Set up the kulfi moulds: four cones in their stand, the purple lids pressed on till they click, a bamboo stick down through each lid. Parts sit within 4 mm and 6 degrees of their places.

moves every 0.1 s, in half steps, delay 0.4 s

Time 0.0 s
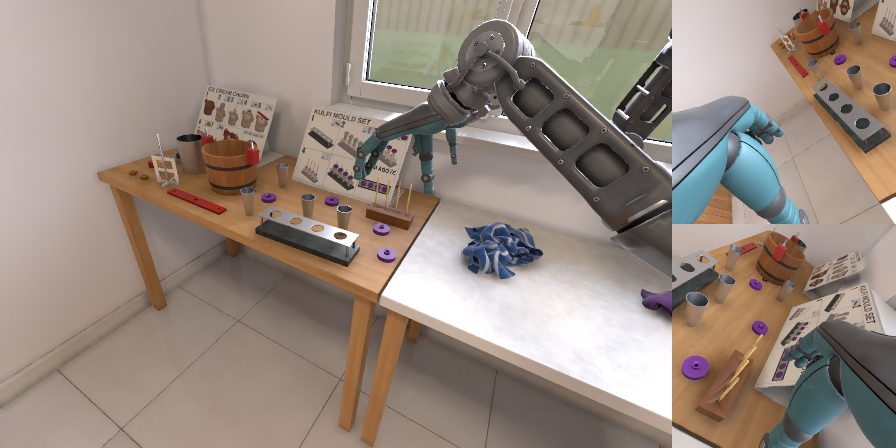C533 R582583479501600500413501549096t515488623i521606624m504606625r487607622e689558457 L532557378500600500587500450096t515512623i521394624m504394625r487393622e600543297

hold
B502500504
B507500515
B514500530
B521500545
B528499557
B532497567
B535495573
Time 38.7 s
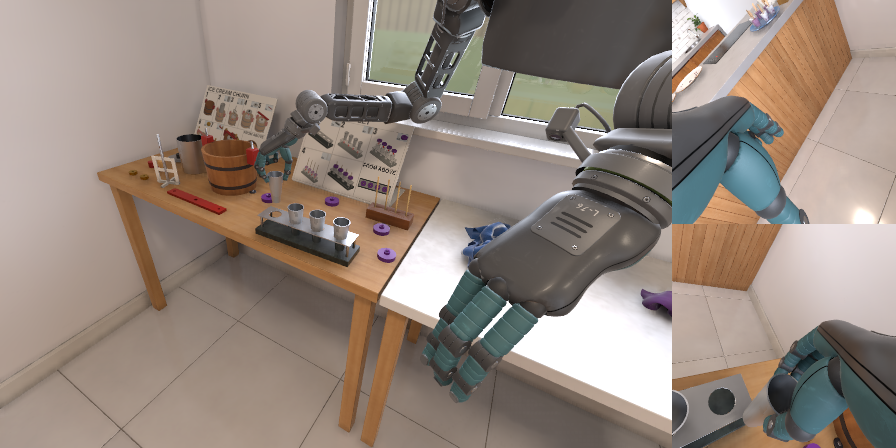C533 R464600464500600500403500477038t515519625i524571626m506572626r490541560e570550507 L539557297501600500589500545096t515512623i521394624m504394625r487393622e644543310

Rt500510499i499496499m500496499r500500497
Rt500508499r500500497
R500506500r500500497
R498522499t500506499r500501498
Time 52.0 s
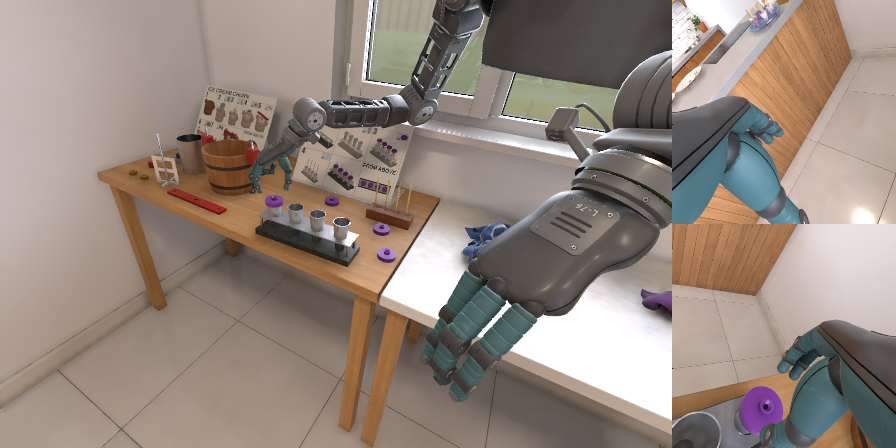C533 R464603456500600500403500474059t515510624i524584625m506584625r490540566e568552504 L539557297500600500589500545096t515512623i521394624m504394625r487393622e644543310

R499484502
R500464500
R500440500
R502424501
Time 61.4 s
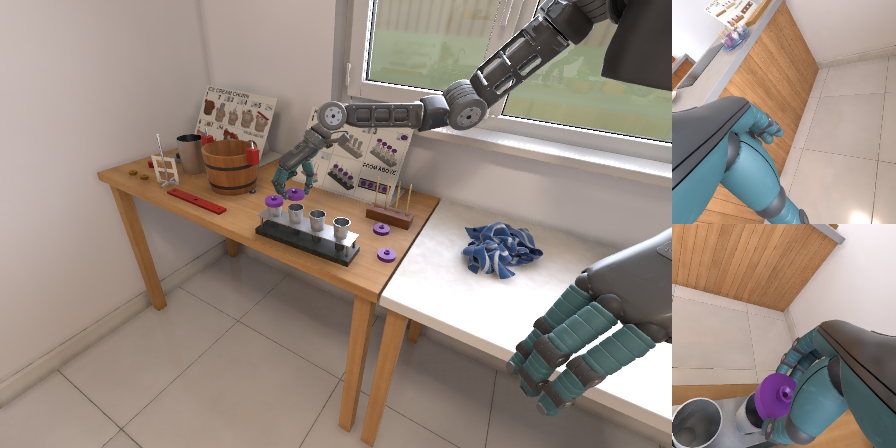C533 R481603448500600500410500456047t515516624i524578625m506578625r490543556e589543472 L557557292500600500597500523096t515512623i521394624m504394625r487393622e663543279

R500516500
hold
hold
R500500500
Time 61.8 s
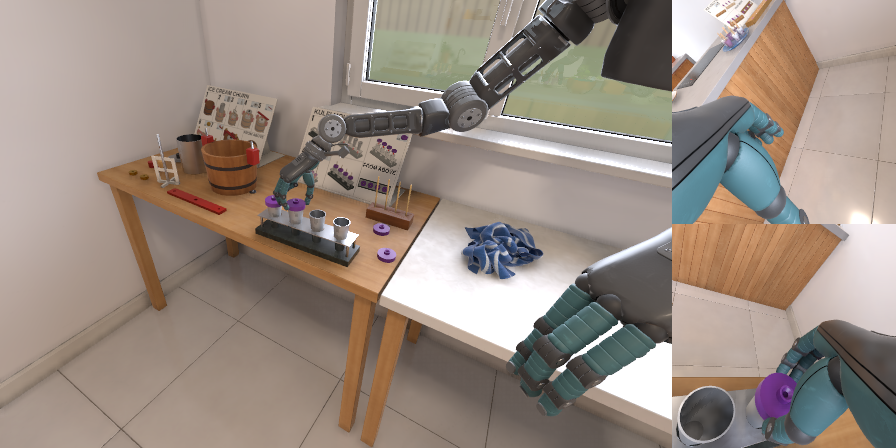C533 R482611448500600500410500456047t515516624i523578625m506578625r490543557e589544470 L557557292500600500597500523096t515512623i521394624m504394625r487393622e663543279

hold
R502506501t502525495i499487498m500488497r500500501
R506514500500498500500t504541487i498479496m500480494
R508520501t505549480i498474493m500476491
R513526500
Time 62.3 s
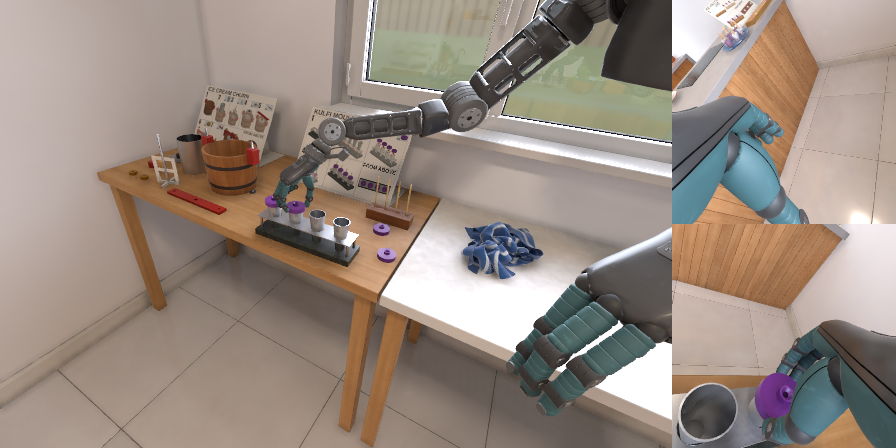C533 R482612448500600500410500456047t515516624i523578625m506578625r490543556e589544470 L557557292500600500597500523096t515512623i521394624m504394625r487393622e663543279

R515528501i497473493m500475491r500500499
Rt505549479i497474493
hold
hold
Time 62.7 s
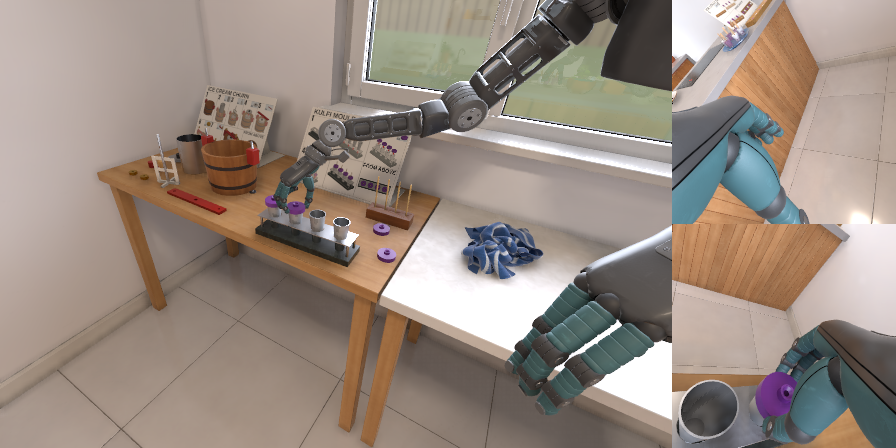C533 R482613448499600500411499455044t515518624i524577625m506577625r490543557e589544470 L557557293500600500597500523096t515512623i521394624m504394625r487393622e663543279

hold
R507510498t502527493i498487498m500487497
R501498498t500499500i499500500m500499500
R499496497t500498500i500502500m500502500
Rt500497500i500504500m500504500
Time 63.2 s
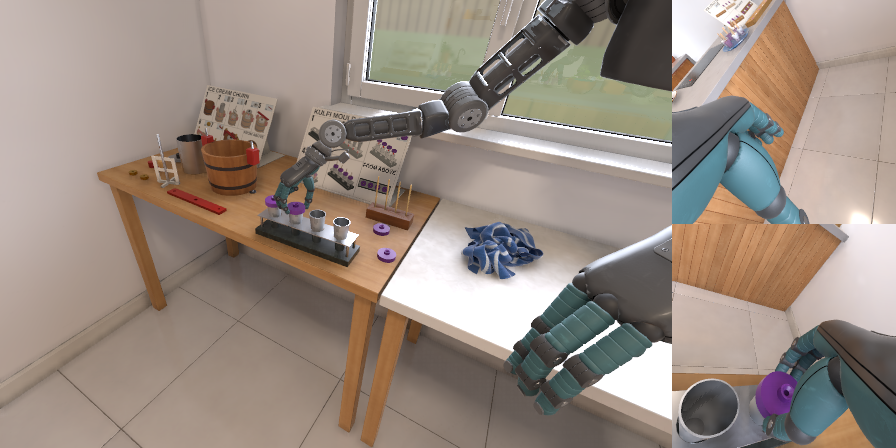C533 R482614448499600499411499455044t515518624i525577625m506577624r490543556e589544470 L557557293500600500597500523096t515512623i521394624m504394625r487393622e663543280

R500498500t500489499i500510500m500510500r500499502
R500494500t500484499i499516500m500516500r500499505
R500478500t500489500i499510500m500510500r500498507
R504462501500502500500t500496500i499502500m500502500r500498506
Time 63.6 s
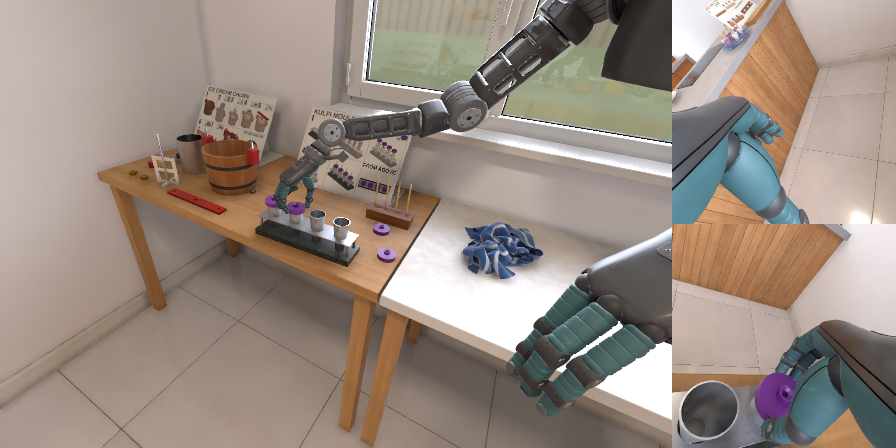C533 R482613448500600500411500455049t515515624i525579625m506579625r490543556e588544470 L557557292500600500597500523096t515512623i521394624m504394625r487393622e663543279

R527452509500512500500t500501500r500499505
R556454516500524500500t500502500e573534529
R585484524500532500500e599542525
R601516525500534500500r500500501e611542514
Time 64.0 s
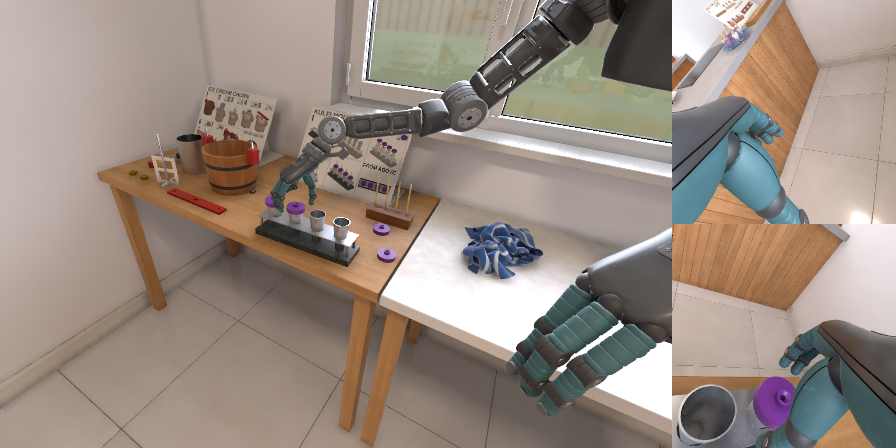C533 R482610447500600500411500455077t515501624i524593625m506593625r490541562e589544470 L557557292500600500597500523096t515512623i521394624m504394625r487393622e663543279

R605538527501534498500
R605544527499536497500
R602546528500536500500
R602546528500534500500
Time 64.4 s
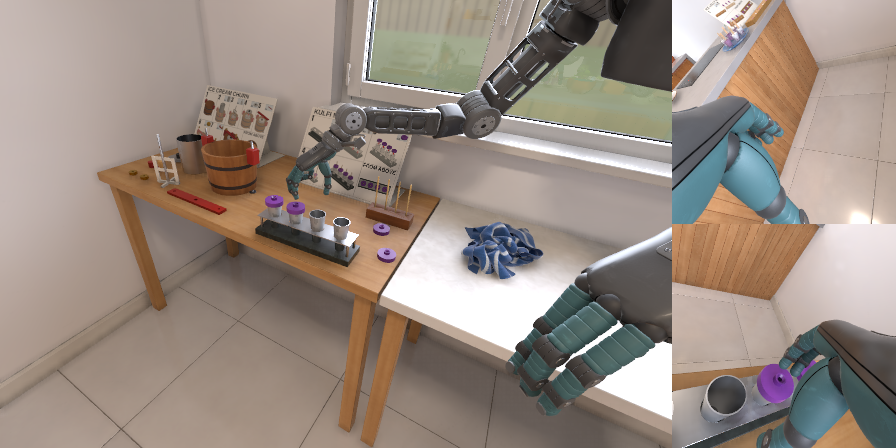C533 R494604451499600500404500471072t515503624i524590625m506590625r490540565e602549475 L557557292501600500597500523096t515512623i521394624m504394625r487393622e663543279

R603546526501534498500
R601544525501534498500e599498487
R601548525500534500500e592488501
R597550526500532500500e580482514
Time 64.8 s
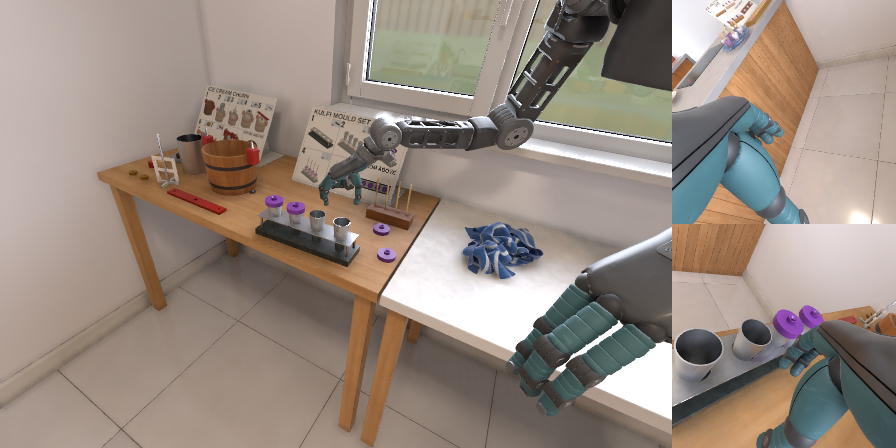C533 R513611456500600500400500493072t515503624i524590625m506590625r490540566e626556475 L557557292500600500597500523096t515512623i521394624m504394625r487393622e663543279

R578550518500526500500e557484513
R555546512500518500500e534488511
R527528507500510500500e515494507
R509512503
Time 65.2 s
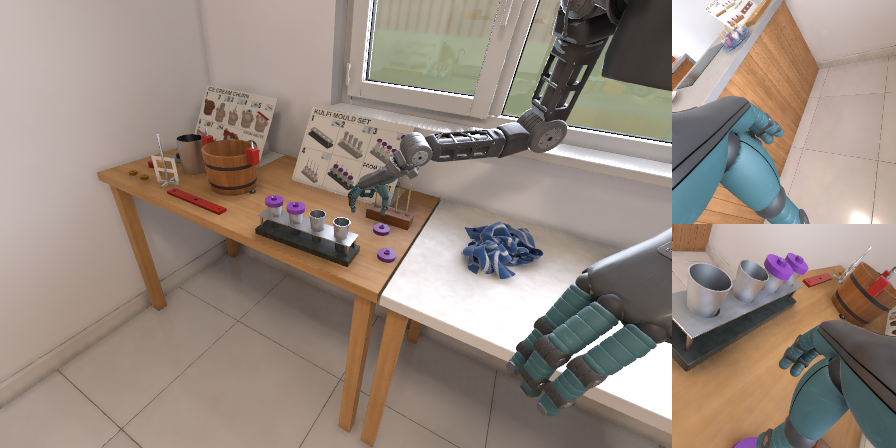C533 R535621461500600500402500517072t515503624i524590625m506590625r490540566e647556472 L557557292500600500597500523096t515512623i521394624m504394625r487393622e663543279

hold
hold
hold
hold
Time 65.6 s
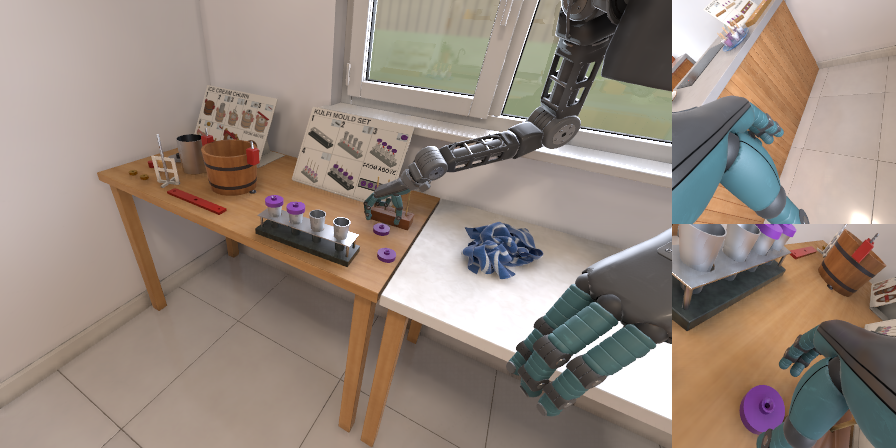C533 R547629464500600500405500531072t515503624i524590625m506590625r490540566e656553474 L557557292501600500597499523096t515512623i521394624m504394625r487393622e663543279

hold
R498498499
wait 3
R503518499t500506501i500498500m500498500
R503536497501502498500t501521499i499491500m500491499r500500498e490504499
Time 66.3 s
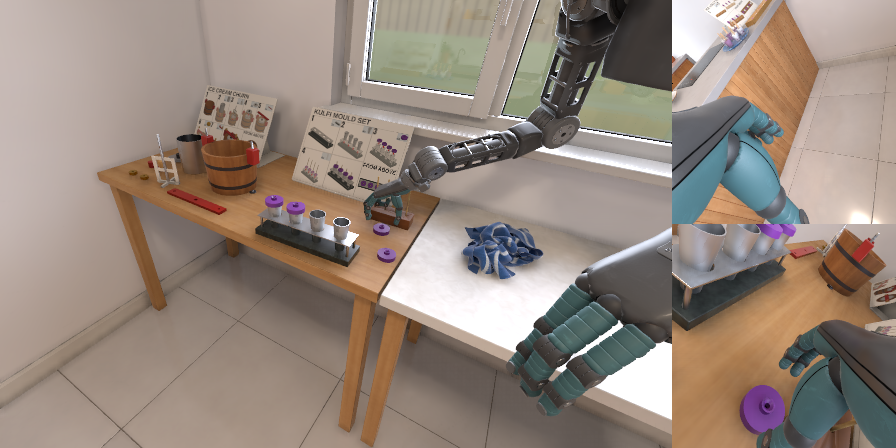C533 R547629464500600500405500531072t515503624i524590625m506590625r490540566e655553474 L557557292500600500597500523096t515512623i521394624m504394625r487393622e663543279

R503542497t500508500i500497500m500497500r500501500e485504499
R500536500t501520498i499488500m500489499r500500498e485502508
R500522500t499490501i501502500m500502501r500500501e489500507
Re496500505
Rt500486500i501505500m500506501
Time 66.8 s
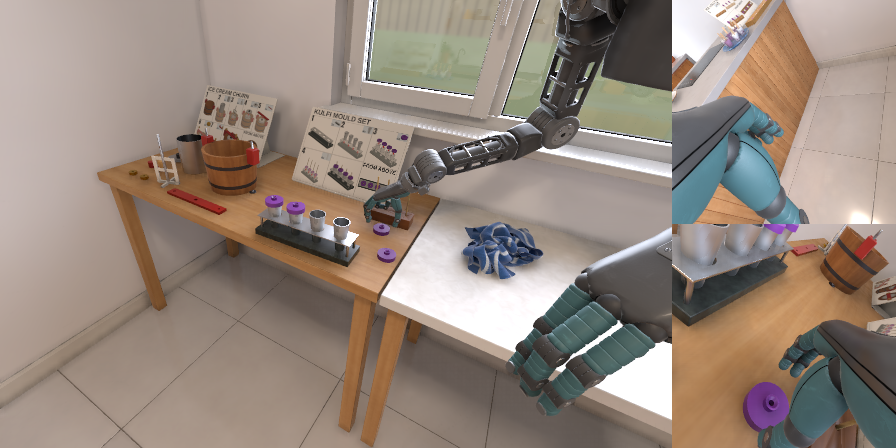C533 R548633464500600500405500532062t515510625i523587625m506587625r490540566e654554474 L557558292501600500597500523096t515512623i521394624m504394625r487393622e663543279

Rt500494499i500502500m500502500
Rt500499500m500502500
Rt500501500
Rt500506500i500496500m500495500
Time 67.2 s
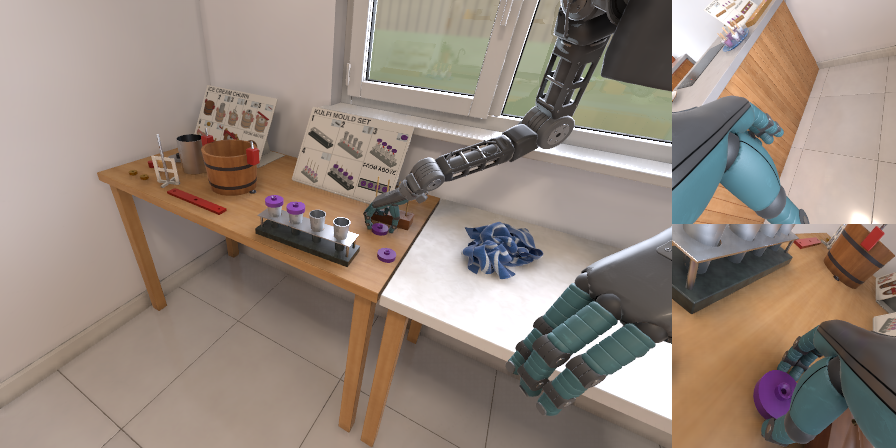C533 R548638464501600500405501532058t515512625i524584626m506584625r490540565e652554475 L557557292500600500597500523096t515512623i521394624m504394625r487393622e663543279

Rt500510500m500495500
Rt500504500i500495500m500495500
Rt500504500i500495500m500495500
Rt500503500i500495500m500495500
Ri500498500m500498500
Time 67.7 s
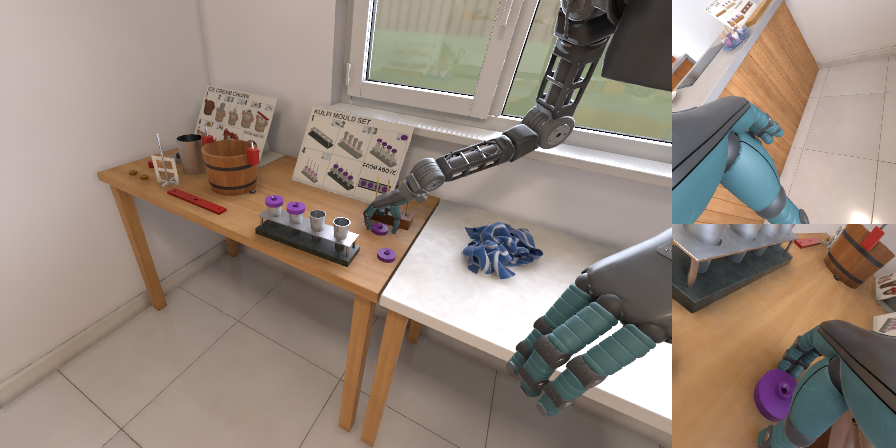C533 R548638464501600500405500532063t515508625i524586626m506586625r490540566e652554475 L557557292500600500597500523096t515512623i521394624m504394625r487393622e663543279

Rt501520497i499491499m500491498r500500498
Rt503535490i498483497m500484495r500500497
Rt503535489i498481496m500483494
Rt503529492i499483497m500484496r500500497
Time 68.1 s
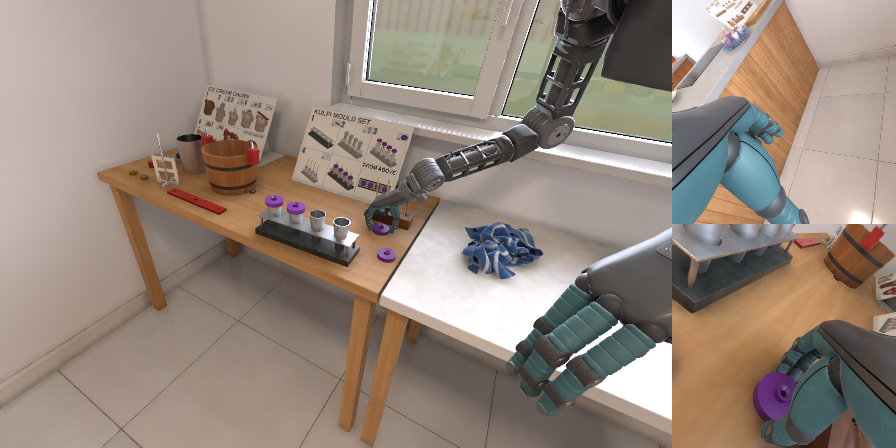C533 R548638464501600500405501532050t515514625i524579626m506579625r490540566e652554475 L557557292500600500597500523096t515512623i521394624m504394625r487393622e663543279

Rt501520496i499487498m500489498r500500497
Rt501514498i499491499m499492499
R497488497t501510498i499493499m499494499r500500497
R492466491t501508499i499494499m500495499
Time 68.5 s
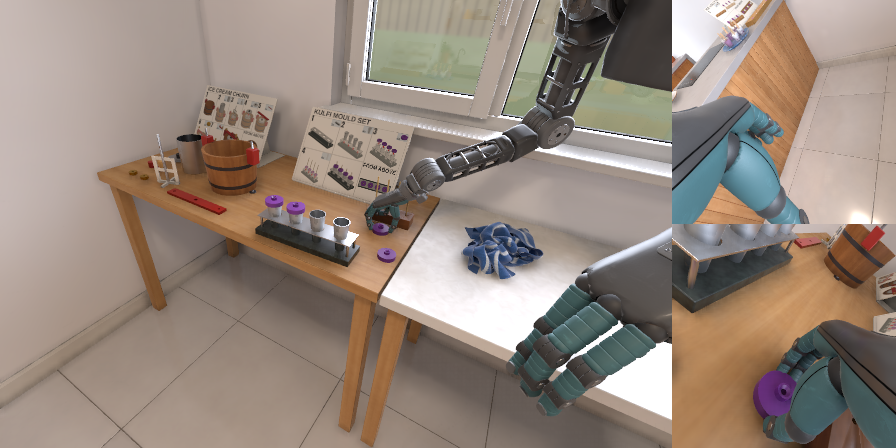C533 R548638464501600500405501532045t515518624i524579625m506578625r490540563e652554475 L557557292500600500597500523096t515512623i521394624m504394625r487393622e663543279

R479444482t500506499i499496499m500496499r500501497
R457430471t500505500i499497500m500497500r500501499
R440428465500498500500t500505500m500498500r500501500
R432438465500494500500i500497500r500500502
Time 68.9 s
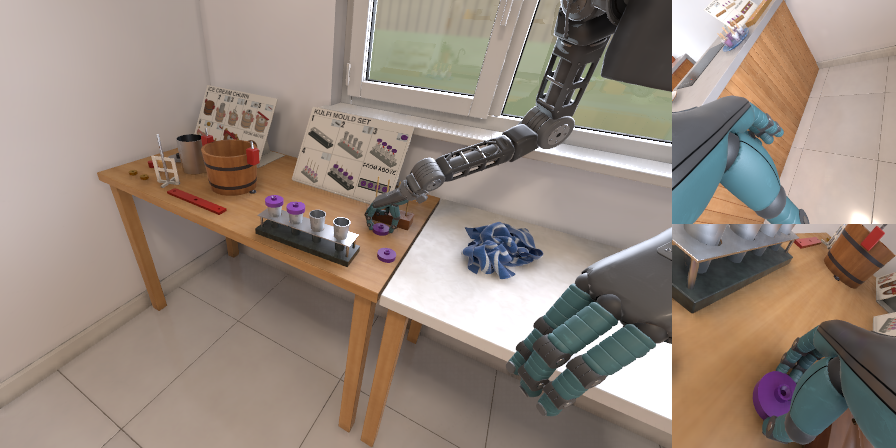C533 R548637464501600500405501532046t515517624i524578625m506577625r490540560e652554475 L557557292500600500597500523096t515512623i521394624m504394625r487393622e663543279

R434450470500486500500
R437460473500474500500r500500502
R441464476500466500500
R441466476500464500500
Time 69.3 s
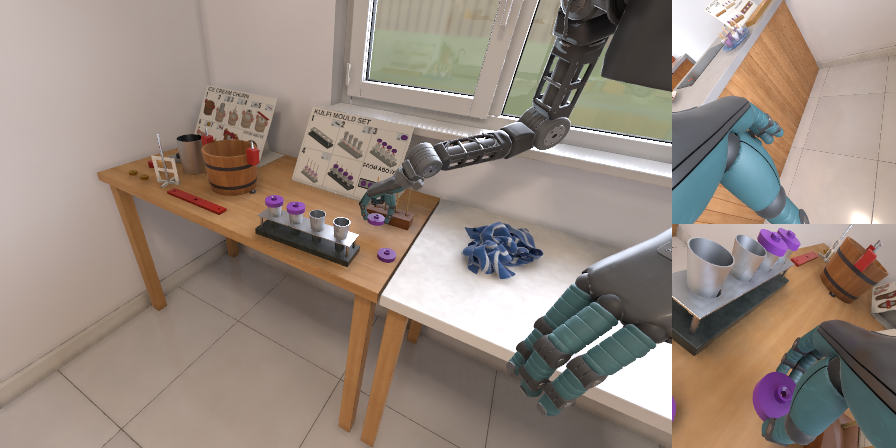C533 R540624458500600500405500532048t515515625i523578625m506577626r490541558e648555474 L557557292500600500597500523096t515512623i521394624m504394625r487393622e663543279

R441466474499462502500e432482540
R441466474499462502500r500500501
R442468477500462500500t500505499
R441468474498462499500
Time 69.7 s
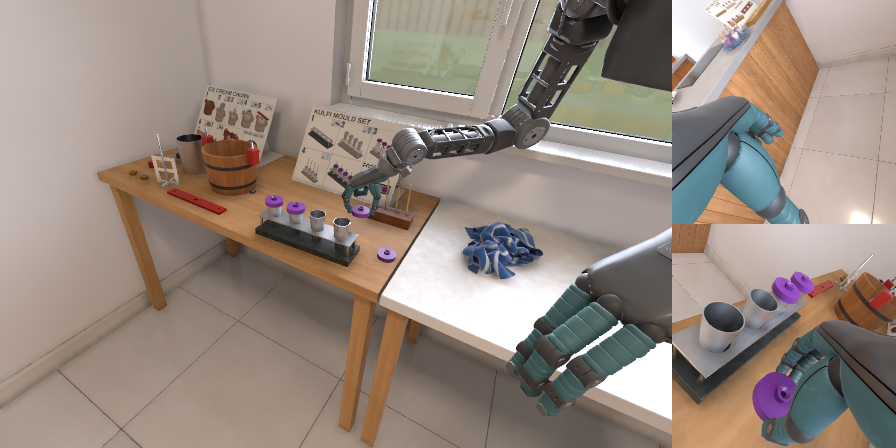C533 R528616453501600500402501519048t515515625i524578625m506577626r490541560e636555478 L557557292500600500597500523096t515512623i521394624m504394625r487393622e663543279

R442468472498462499500
R441468474500464500500t501507499m500497499
R443476475500466500500t501509499i500496500m500496499r500500498
R447490476500472500500t501510499i499495500
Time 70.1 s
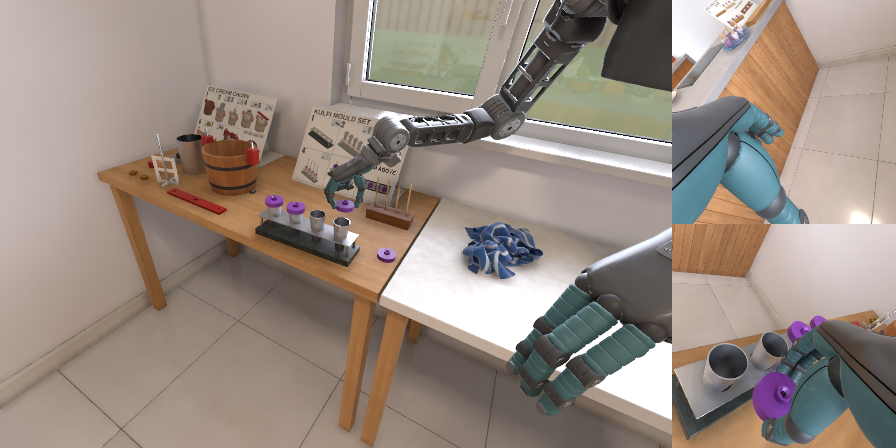C533 R514608447500600501401500489048t515515625i524578625m506577626r490541561e621551485 L557558293500600500597500523096t515512623i521394624m504394625r487393622e663543279

R461498483500480500500r500501497
R482500490t500509499
Rt500507499i500496499m500497499
Rt500506499
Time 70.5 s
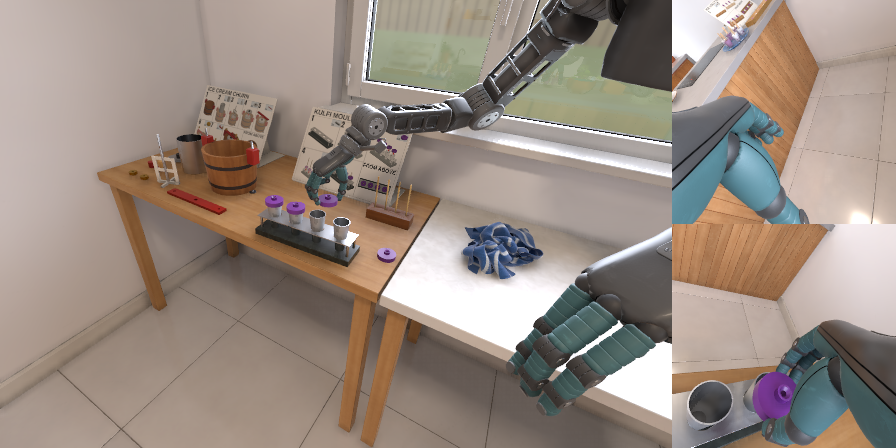C533 R504603443500600501406501466047t515515624i524578625m506577625r490541561e606546487 L557557293500600500597500523096t515512623i521394624m504394625r487393622e663543279

Rt500505500i500497500r500500501
R499510502t500508500i500496500r500499501
R501530503t501511499i499495499m500496499
R501542503r500500499
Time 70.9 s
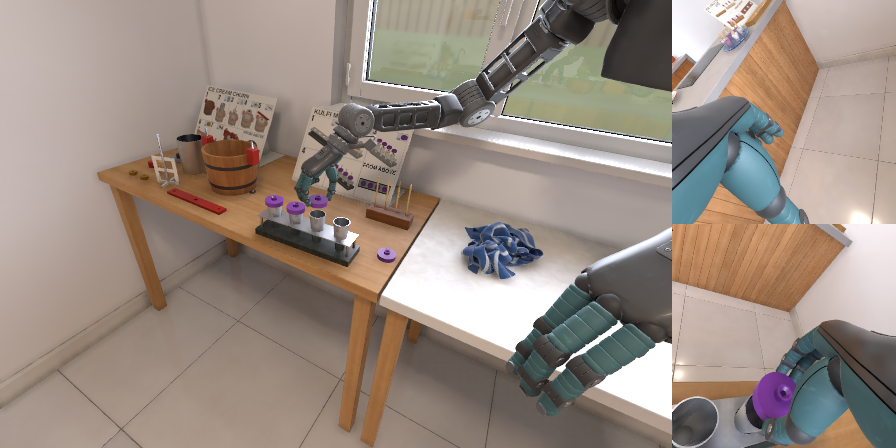C533 R497602440501600501411501455047t515516624i524578626m506577625r490542558e600544485 L557557292500600500597500523096t515512623i521394624m504394625r487393622e663543279

R502540501t501508499i499496499m500497499r500501498
R499530502t500506499i500497500m500497500r500501499
R500524500r500500501
R500514500t500507499i500496500
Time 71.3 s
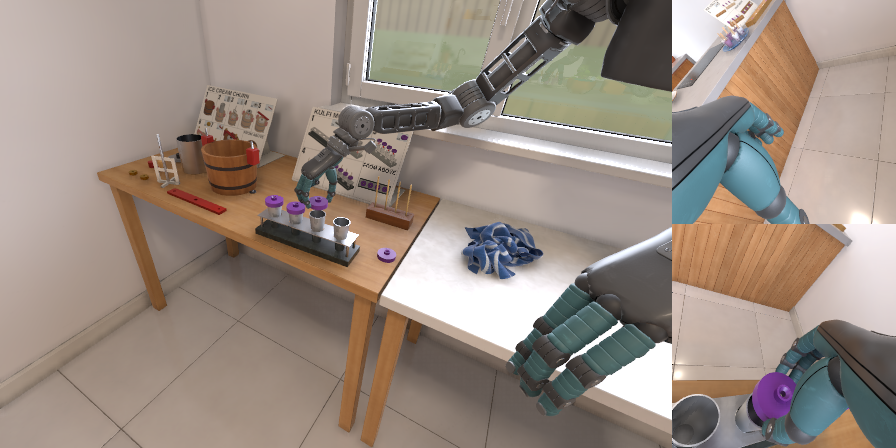C533 R497605440501600501411501455047t515515625i524578626m506577625r490542559e600545484 L557557293500600500597500523096t515512623i521394624m504394625r487393622e663543279

R500508500t501508499m500496499
Rr500500499
Rr500500499
Rt500507499m500497499
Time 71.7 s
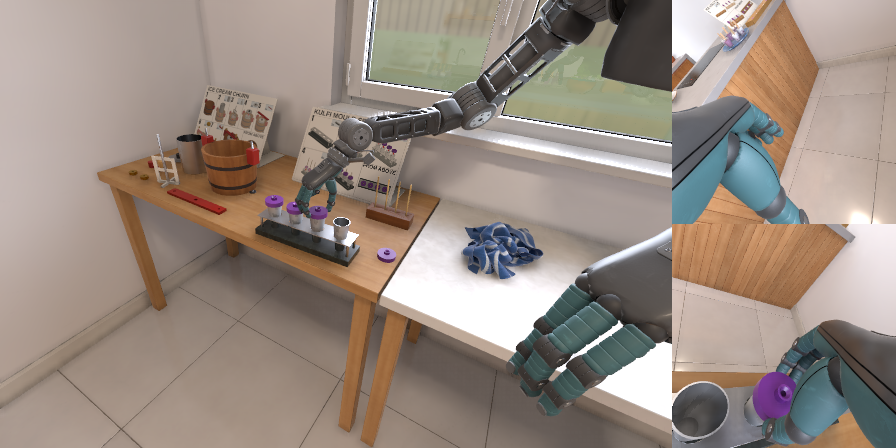C533 R497612440501600501410501455047t515516624i524578625m506577625r490542558e600546482 L557557292500600500597500523096t515512623i521394624m504394625r487393622e663543279

R502504501t501519497i499490499m500492498r500500501
R506510500t503535490i498482496m500484495
R508516501t505550480i497474493m499476491
R510522501i497474493r500500499
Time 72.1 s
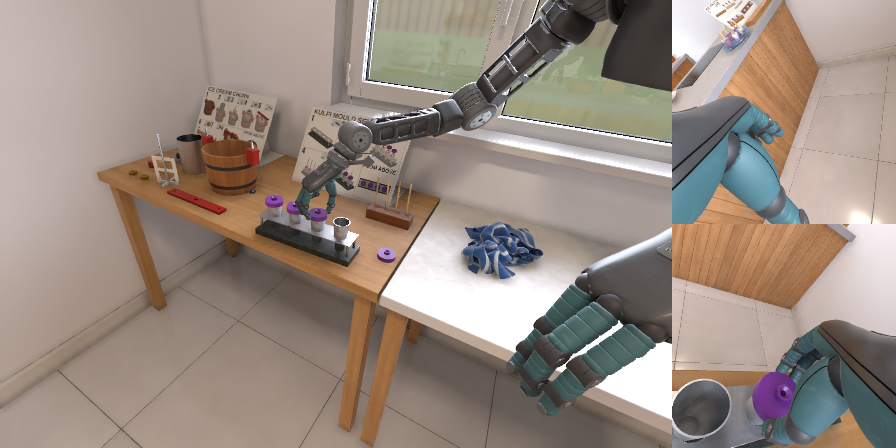C533 R497613440500600501411501455047t515516624i524578625m506577625r490542558e600546482 L557557292500600500597500523096t515512623i521394624m504394625r487393622e663543279

R512522502i497473493m499476492r500501498
R512522502m500476492
Rr500501498
hold
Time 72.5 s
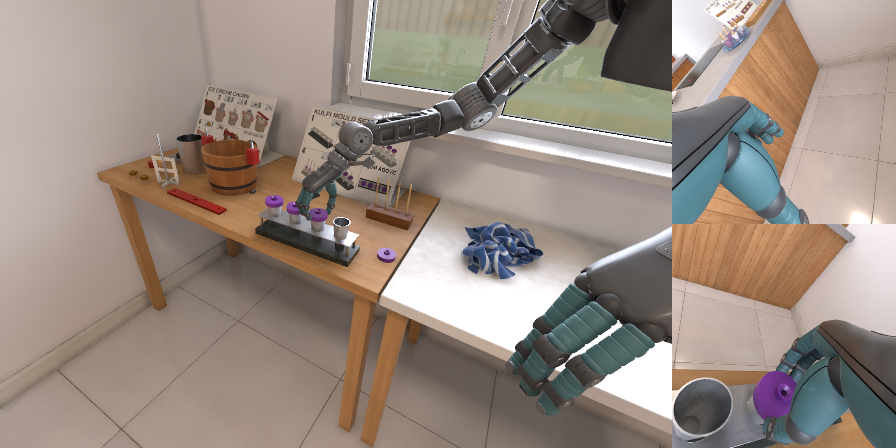C533 R497613440500600501410500455045t515517624i524577625m506576625r490542559e601546482 L557557293500600500597500523096t515512623i521394624m504394625r487393622e663543279

hold
R504508499t503527494i499486498m500487497
R498496499t500500499i500499500m500499500r500500501
R498494499t500498500i500502500m500502500
Rt500497500i500504500m500504500
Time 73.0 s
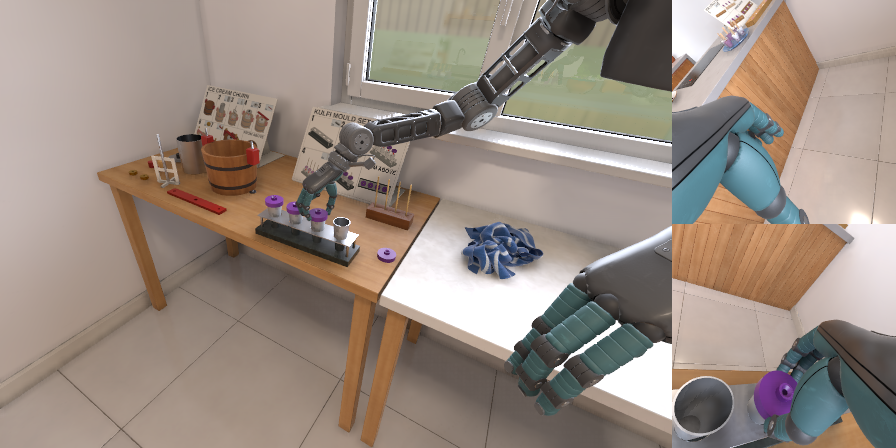C533 R498614440499600500410500455044t514518624i523577625m505576624r490543556e601546482 L557557293500600500597500523096t515512623i521394624m504394625r487393622e663543279

Rt500490500i500510500m500509500r500499502
R498496499t501491500m500509500r500498505
R500480500t501496500i500503500m501503500r500497507
R500460500499500502500t501501500i500497500r500498506
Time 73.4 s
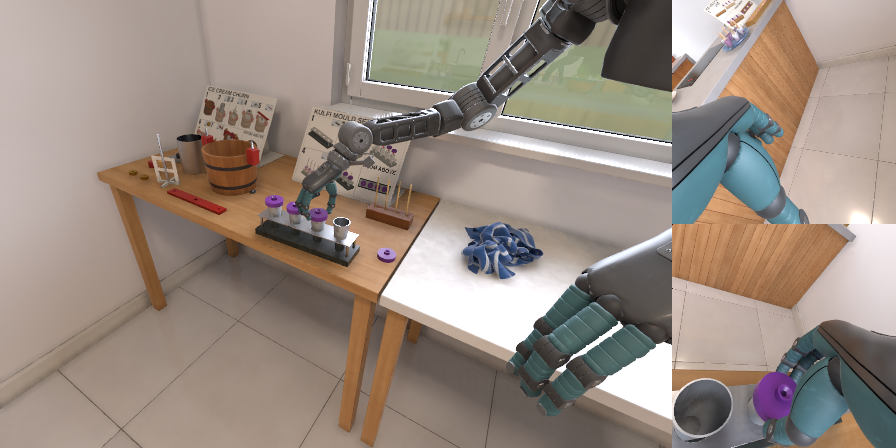C533 R497613440501600501411501455049t514515624i524579625m505578625r490543557e600546482 L557557292500600500597500523096t515512623i521394624m504394625r487393622e663543279

R499436502498502506500r500499504
R500416500494504511500t500502500i500498500
R499402497493508515500r500500502
R498398493492508516500r500500501
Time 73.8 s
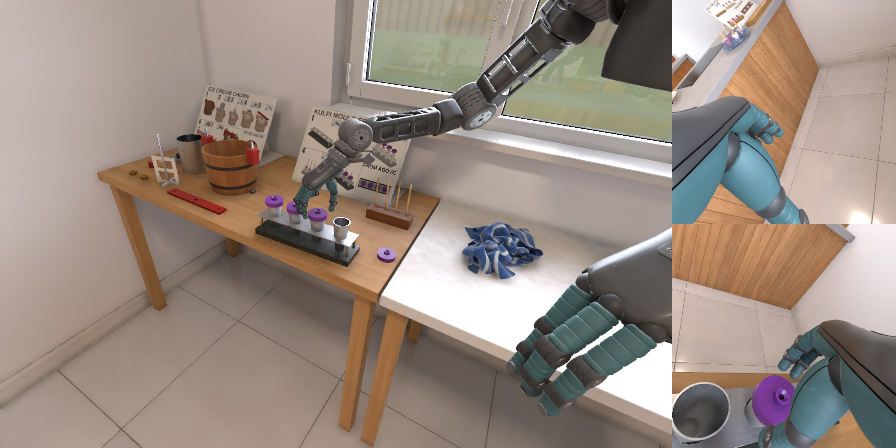C533 R497610440500600501411501455064t515507624i524587625m506586625r490541562e600546483 L557557292500600500597500523096t515512623i521394624m504394625r487393622e663543279

R491396484494508517500
R486398478494508517500
R479402468492510518500
R473408460492510518500
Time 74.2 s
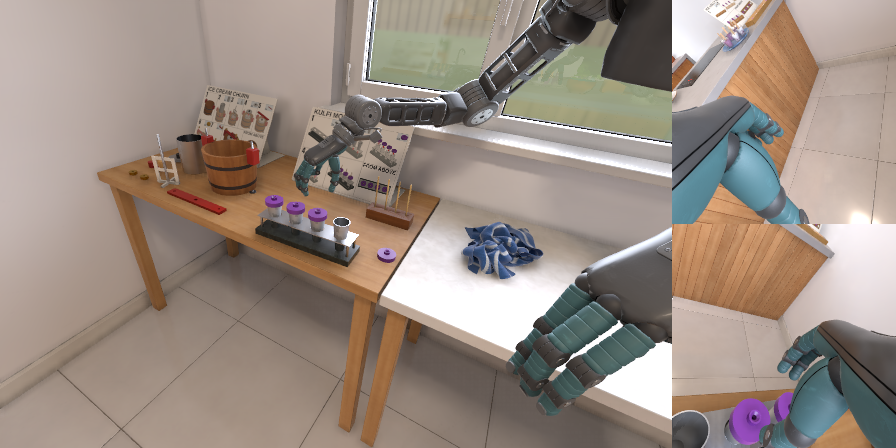C533 R497592440492600497409492459060t515509624i524584626m506584625r490540566e604545488 L557557293500600500597500523096t515512623i521394624m504394625r487393622e663543279

R465418448494508519500
R460424442494508517500
R457428439494508517500
R458428437494508519500
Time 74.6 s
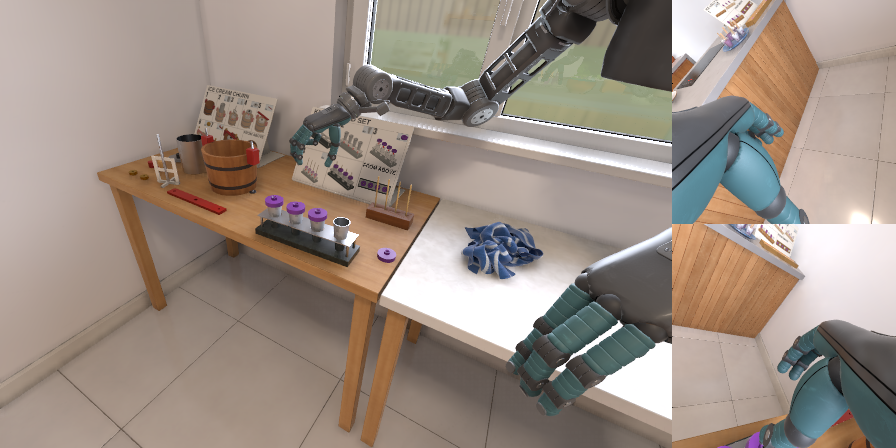C533 R493571434479597493409478466060t515509624i524584626m506584625r490540566e604545488 L557557293501600500597500523096t515512623i521394624m504394625r487393622e663543279

R458430437492508518500
R459432440492508516500
R463440447495508515500
R472454459496506513500
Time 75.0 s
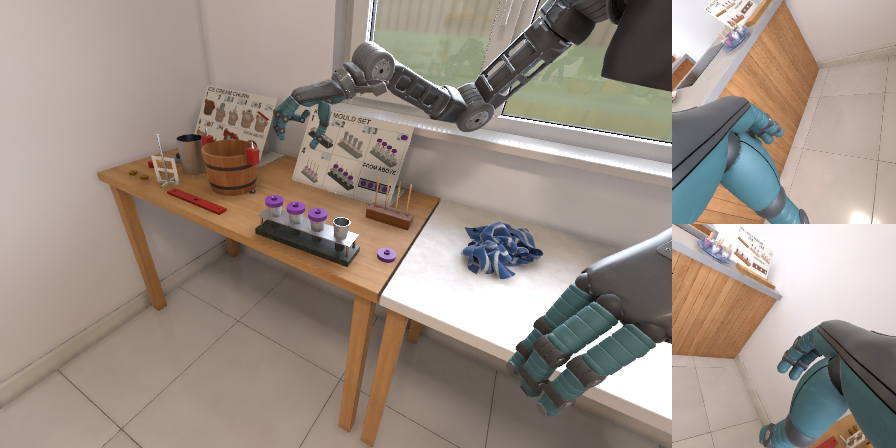C533 R485557424468594491410467471060t515509624i524584626m506584625r490540566e597546478 L557557292500600500597500523096t515512623i521394624m504394625r487393622e663543279

R487476477
R496492494
hold
hold
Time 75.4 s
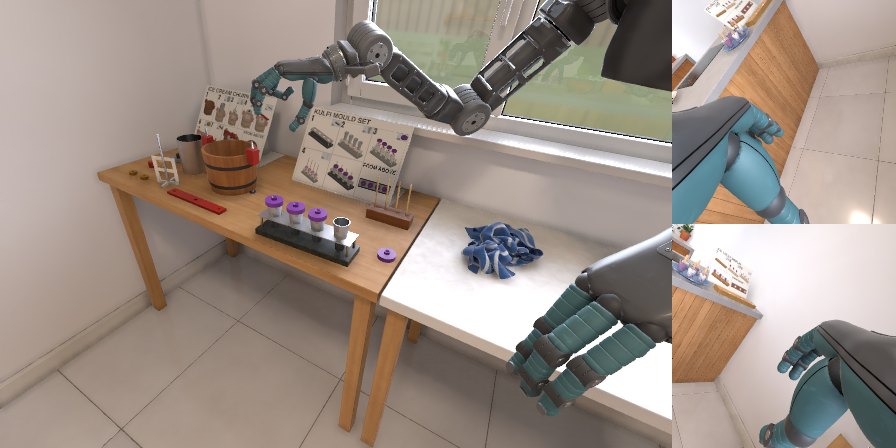C533 R475542410455589489414454479060t515509624i524584626m506584625r490540566e589545466 L557557292500600500597500523096t515512623i521394624m504394625r487393622e663543279

B501499499
B503497492
B508493479
B514488463
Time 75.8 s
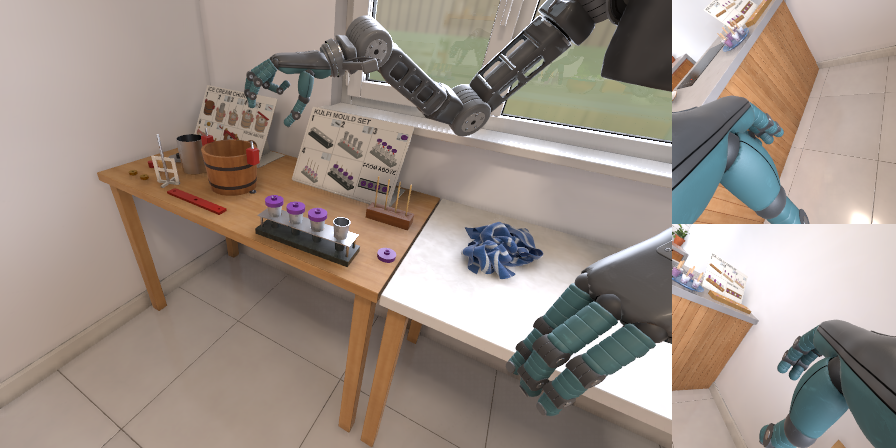C533 R474540409453588488415452480060t515509624i524584626m506584625r490540566e588545463 L557557293500600500597500523096t515512623i521394624m504394625r487393622e663543279

B519483449
B524480438
B528479430
B531478426
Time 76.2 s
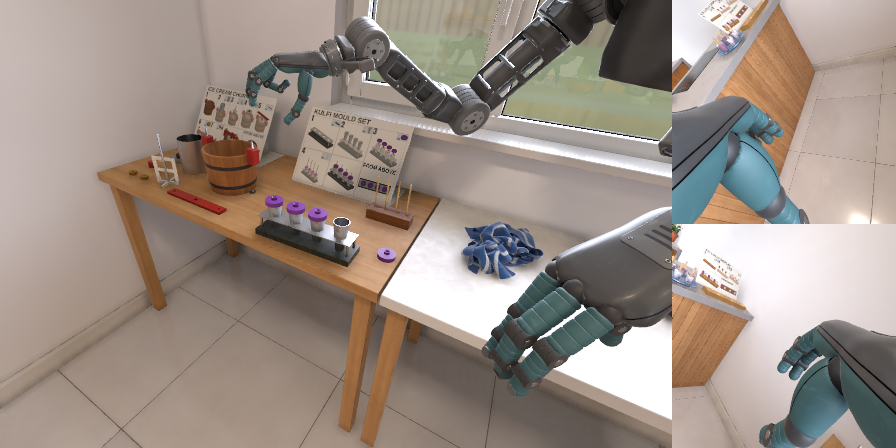C533 R473540417453588490414452483060t515509624i524584626m506584625r490540566e588545466 L552558297501600500598499519096t515512623i521394624m504394625r487393622e659543280

B532480425
B532483428
B529486435
B525489445
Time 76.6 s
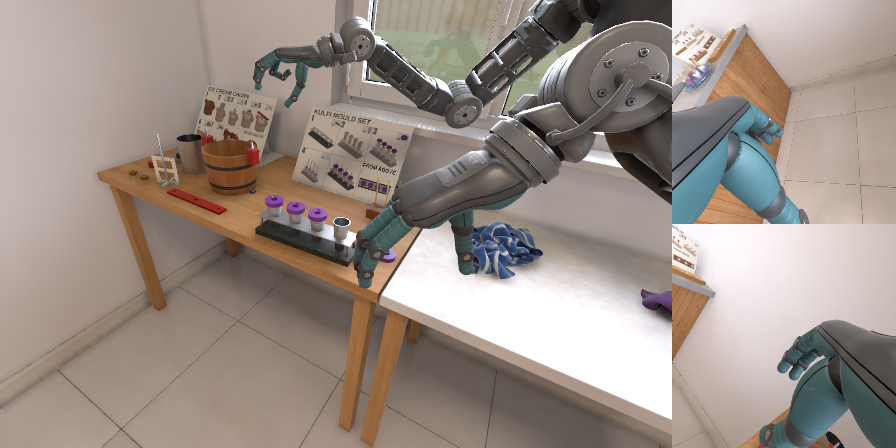C533 R468540456452588499412452499060t515509624i524584626m506584625r490540566e591545482 L524557325500600500600500501096t515512623i521394624m504394625r487393622e629543287

B519493458
R501502496 B512496473
B505499489
hold
